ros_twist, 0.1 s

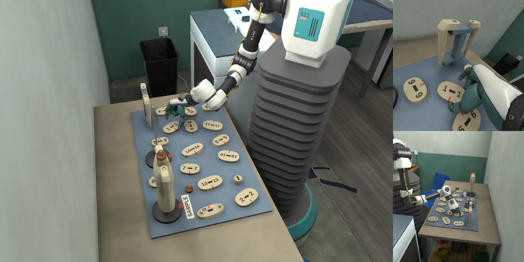R 337 -419 49, 33 -8 -94, -23 -97 0, 43, tips 15 7 124, 15 87 125, 7 43 75, -10 40 66, -22 39 60. Base. Camera 1199 220 979, -63 -38 -68, -52 86 0

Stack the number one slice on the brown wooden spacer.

twist: {linear: {x: 0.011, y: -0.003, z: -0.056}, angular: {x: 0.01, y: 0.01, z: 0.04}}
gripper: {position: 0.043}
thumb: {thumb_x: 0.000, thumb_y: 0.016, thumb_z: 0.000}
index: {index_x: 0.000, index_y: -0.016, index_z: 0.000}
middle: {middle_x: 0.000, middle_y: 0.000, middle_z: 0.000}
ring: {ring_x: 0.000, ring_y: 0.000, ring_z: 0.000}
little: {little_x: 0.000, little_y: 0.000, little_z: 0.000}
cmd_vel: {linear: {x: 0.000, y: 0.000}, angular: {z: 0.00}}
